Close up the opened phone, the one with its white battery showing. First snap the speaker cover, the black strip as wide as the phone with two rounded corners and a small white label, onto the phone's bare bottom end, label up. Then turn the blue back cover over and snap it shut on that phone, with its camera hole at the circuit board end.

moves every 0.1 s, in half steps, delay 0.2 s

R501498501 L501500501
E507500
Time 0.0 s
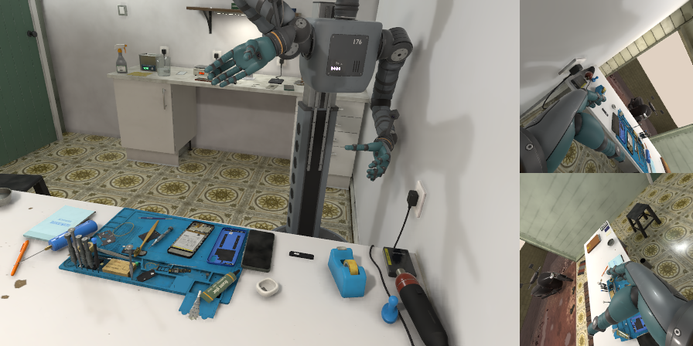C525 R483531462457525413422539549096t515488623i521606624m504606625r487607622l472604602e477480519 L579596489407501463463486592096t515512623i521394624m504394625r487393622l472396602e624581593

E524500
E549500
E577500
E605500
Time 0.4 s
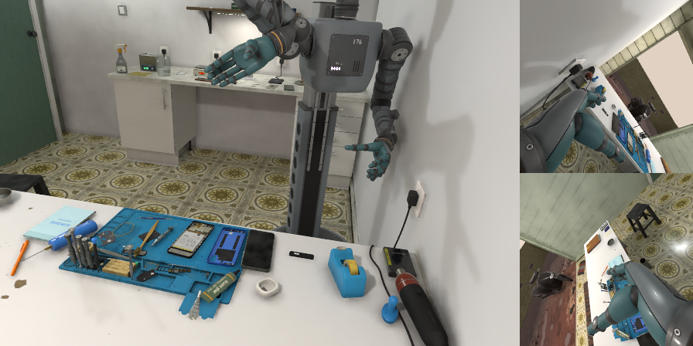C525 R483531462458525413422539549096t515488623i521606624m504606625r487607622l472604602e477480519 L579596489407501463463486592096t515512623i521394624m504394625r487393622l472396602e624581593

R502500503 E629500
E648500
E660500
E667500
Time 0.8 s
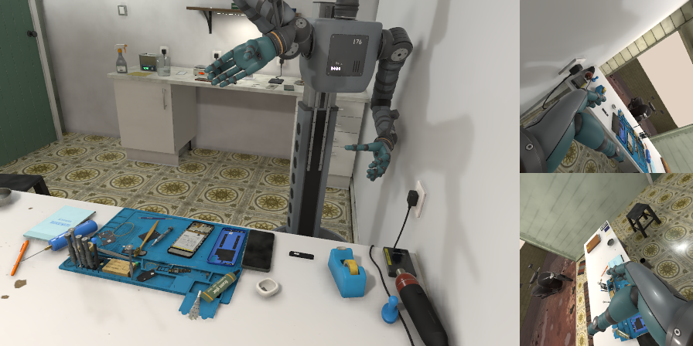C525 R483531462458525413422539549096t515488623i521606624m504606625r487607622l472604602e477480519 L579596489407501463463486592096t515512623i521394624m504394625r487393622l472396602e624581593

E668500
E662500
R501498503 E650499
E632499
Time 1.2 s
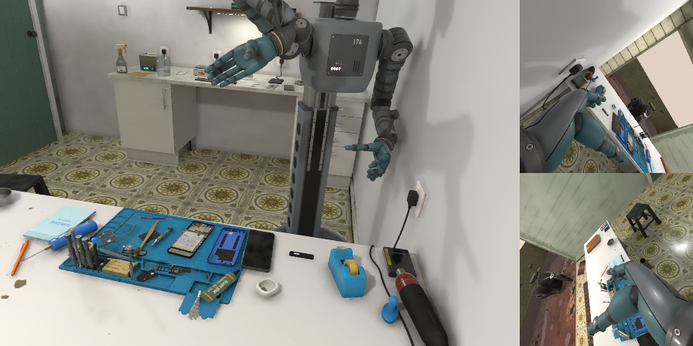C525 R483531462458525413422539549096t515488623i521606624m504606625r487607622l472604602e477480519 L579596489407501463463486592096t515512623i521394624m504394625r487393622l472396602e624581593

E608500
E581500
E550500
hold
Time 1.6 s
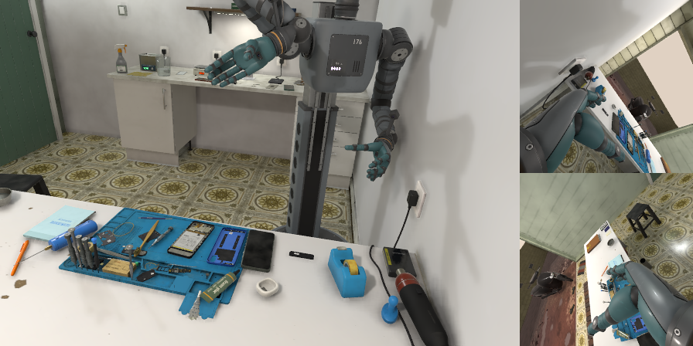C525 R483531462458525413422539549096t515488623i521606624m504606625r487607622l472604602e477480519 L579596489407501463463486592096t515512623i521394624m504394625r487393622l472396602e624581593

hold
hold
hold
hold
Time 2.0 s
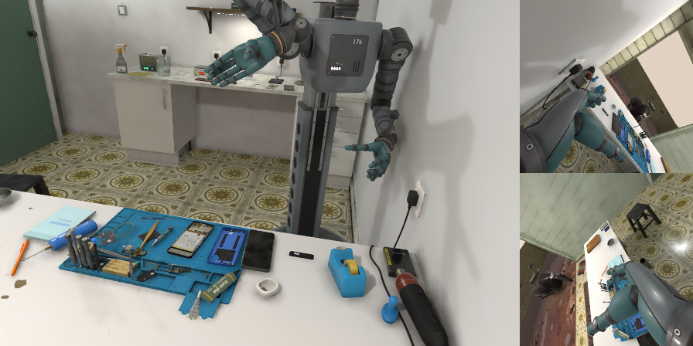C525 R483531462458525413422539549096t515488623i521606624m504606625r487607622l472604602e477480519 L579596489407501463463486592096t515512623i521394624m504394625r487393622l472396602e624581593

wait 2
Rm500497500
Ri498500500m500480498r500487501l500497502
Ri496500500m501453483r500460494l502476507
Ri495500500m502445459r502440468l506444494
Rm502463455r503451451l507441464
Ri498500500m501487469r502478455l504465454
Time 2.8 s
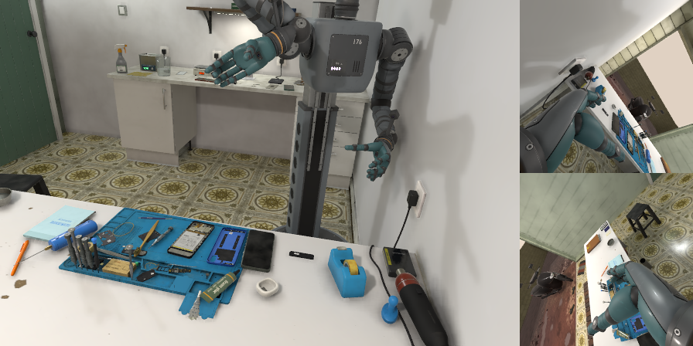C525 R483531462458525413422539549090t515488623i519605624m504580621r487588622l472596606e477480519 L579596489407501463463486592096t515512623i521394624m504394625r487393622l472396602e624581593

Rr501496477l501493469
Rl500501487
Rt500501500i500499500r500501497l501501495
Rt500506502i500493502 L501492493497496503500
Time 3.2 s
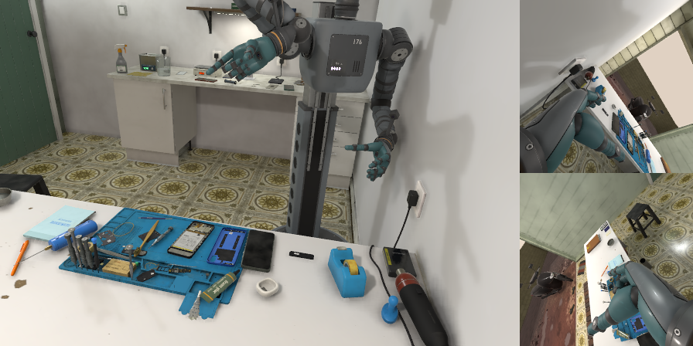C525 R483531462458525413422539549072t515488623i515605624m506544575r490540568l478539564e477480519 L579596489407501463463486592096t515512623i521394624m504394625r487393622l472396602e624581593

Rt500511501i500488501r500500499 L501482482494492507500e483508490
Rt500514500i500485497 L499476472491488508500e485510485
Rt500511498i500489494 L499472468489486509500e483512481
Rt500509493i500489487 L502470469491488508500e479512481
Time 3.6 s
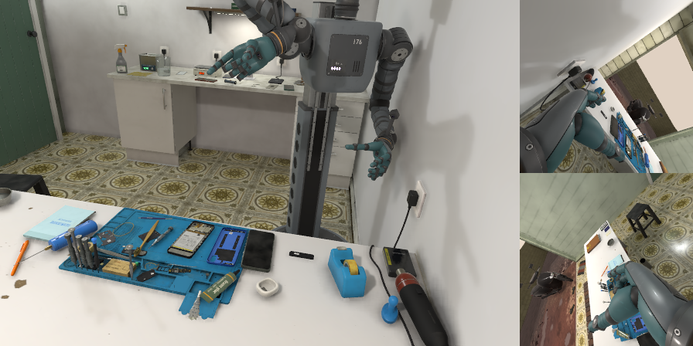C525 R483531462458525413422539549057t515497625i515594626m506544575r490540566l479539560e477480519 L579594486409497459460487591096t515512623i521394624m504394625r487393622l472396602e621582591

Rt500511486i501489486 L502468469491488508500e470512481
Rt500510485i501490490 L501472473491488508500e465510485
Rt501510489i501491495 L500478480492490506500
Rt501511495 L502488490
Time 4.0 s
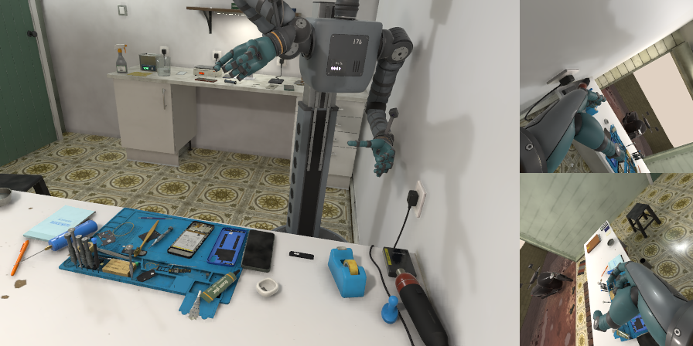C525 R483531462457525413422539549036t516510617i516579612m506544575r490540566l479539560e477480519 L579588479413489452453491588096t515512623i521394624m504394625r487393622l472396602e617584588

Ri500495500 L501496497
Rt500501499i501496499m500500499r500500499l500500499
Rt499495500i500499500r500501500
Rt501500500i500499500r500501500
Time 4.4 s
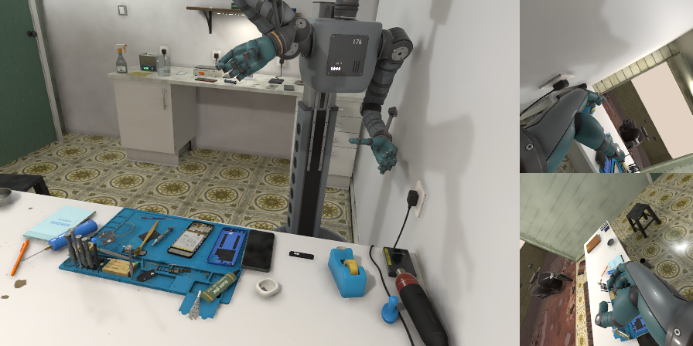C525 R483531462458525413422539549018t517524606i517570608m506544574r490540566l479539560e477480519 L579584475416485449449493586096t515512623i521394624m504394625r487393622l472396602e613585586

Rt501502500m500500501r500500501
R502498504t501504500
R504498505t500503499i501496499m501500500r500500499 L504498505
Rt499500500i500500501r500500499l500500501
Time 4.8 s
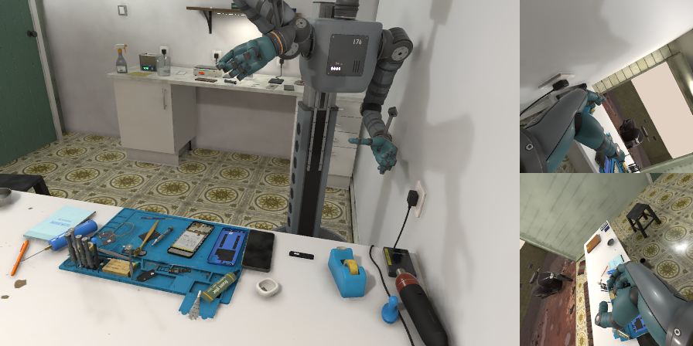C525 R483531462458525413422539549018t517523606i517568608m506544574r490541566l479539559e477480519 L579584475416485449449493586096t515512623i521394624m504394625r487393622l472396602e613585586

R502498504t500501500i500501500r499500500
Rr500500501 L501500502
hold
Rm499500500 E497500
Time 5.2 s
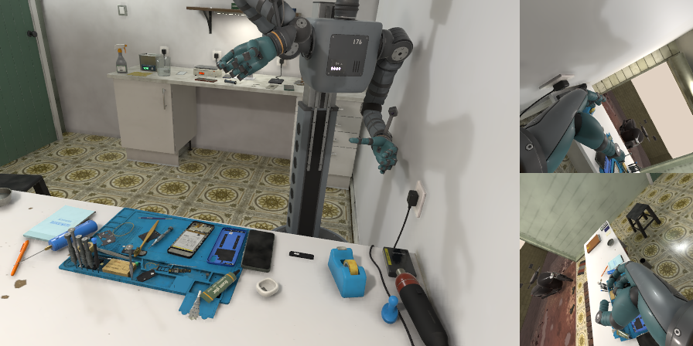C525 R483531462458525413422539549016t517524606i517568608m507544574r490540566l479539560e477480520 L579584476416485449449493586096t515512623i521394624m504394625r487393622l472396602e614585587

E485500
E462500
E434499
E406499
